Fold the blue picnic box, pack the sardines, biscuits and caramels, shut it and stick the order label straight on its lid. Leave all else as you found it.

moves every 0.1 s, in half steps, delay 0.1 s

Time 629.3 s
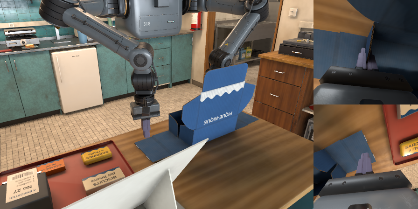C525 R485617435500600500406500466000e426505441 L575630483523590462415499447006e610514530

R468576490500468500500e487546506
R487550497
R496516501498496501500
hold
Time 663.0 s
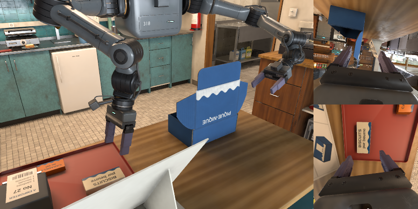C525 R463608403480597484438500578079e420505442 L607589481425547453553499415080e631526581

R462534469498520501500
R489512489498506501500
hold
hold
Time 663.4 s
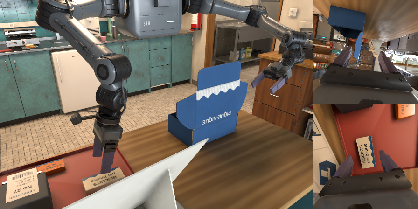C525 R454615395477597488453500588079e421509442 L607589481425547453553499415080e631526581

hold
hold
R500542500
R498580501
R499578502
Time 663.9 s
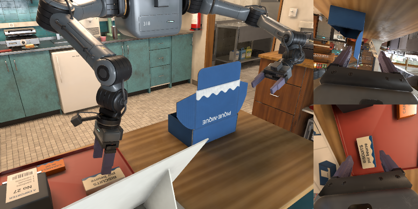C525 R454619395477597487452500588079e423511442 L607589480425547453553499415080e631526581

R500552500
R499526498
hold
hold
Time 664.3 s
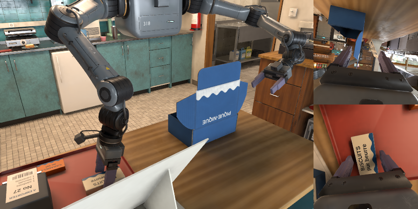C525 R454631395477597488452500588079e427518442 L607589481425547453553499415080e631526581

R500500500500500500469
hold
hold
hold
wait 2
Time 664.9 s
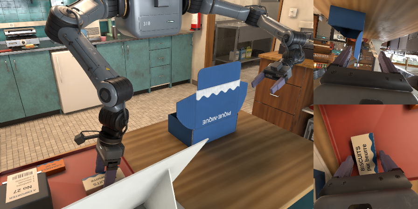C525 R454631395477597488452500588071e427518442 L607589481425547453553499415080e631526581

hold
hold
R500492500
R500456500
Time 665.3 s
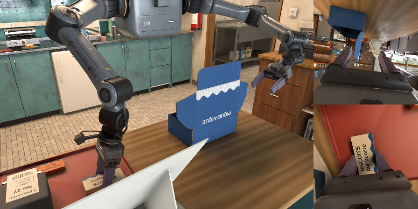C525 R454631395477597488452500588056e427518442 L607589481425547453553499415080e631526581

R500424500e471454502
R499442498e482464501
R498480501e498488499
hold
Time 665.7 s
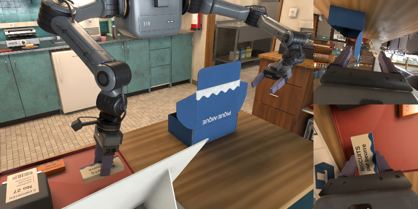C525 R454620395477597487452500588056e423512442 L607589480425547453553499415080e631526581

R502500499
hold
hold
R522462519500480500500
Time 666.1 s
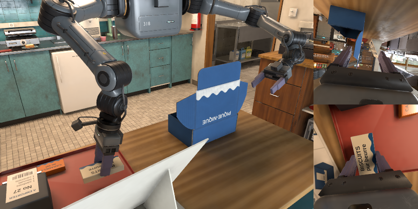C525 R454620395477597488452500588056e423511442 L607589481425547453553499415080e631526581

R544428539500462500500
R556436557500452500500
R560468574500448500500
R566488587500448500500e502488499
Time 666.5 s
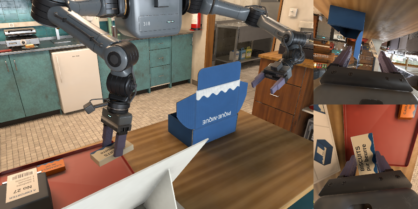C525 R463608405482596481429500571056e418506443 L607589480425547453553499415080e631526581

R567498591500450500500e517490493
R569502589502450499500
R569502589502450499500
R569500591500450500500
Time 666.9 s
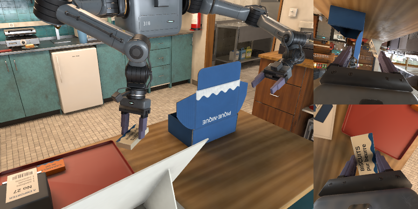C525 R478608424490597476408500538056e421504442 L607589481425547453553499415080e631525581

R571500590500450500500
R578502584500450500500e570500489
R582500579500452500500e582498487
R586498571500462500500e593500492
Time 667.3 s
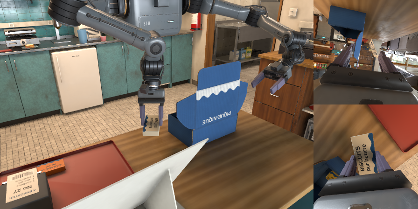C525 R497608446501596473400500496056e438505439 L607589481425547453553500415080e631526581

R591498566502472501500
R596496560502476501500
R601494555500478500500
R602496552499478498500
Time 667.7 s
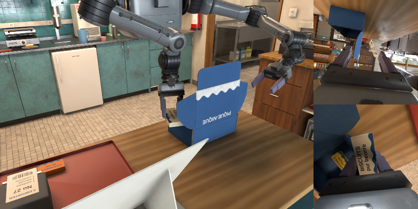C525 R518607459506597475403499477056e461506440 L607589481425547453553499415080e631526581

R601496550499478498500
R601494550500476500500e595498534
R601494549500478500500
R603494548499478498500
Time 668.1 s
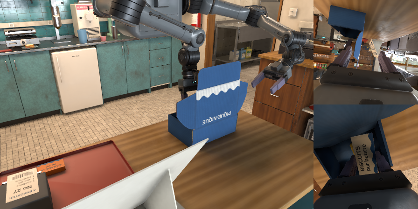C525 R538606469509597476408499462056e477507445 L607589481425547453553499415080e631526581

R599500549499478498500
R577528539500482500500
R553560527500488500500
R526586511
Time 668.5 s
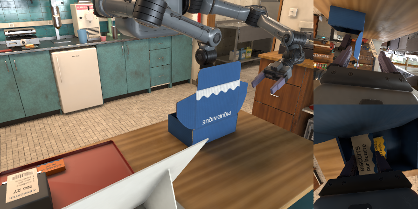C525 R557610478513597477414499449056e494509455 L608589481425547453553499415080e631526581

R507600502499498498500
R498586499e506546515
R497560497500500500510
R499530498500500500507
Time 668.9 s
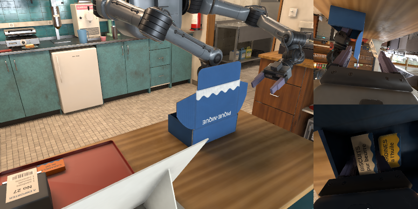C525 R559629479513596477415500448056e498521460 L607589481425547453553500415080e631526581

hold
R498500499
hold
hold
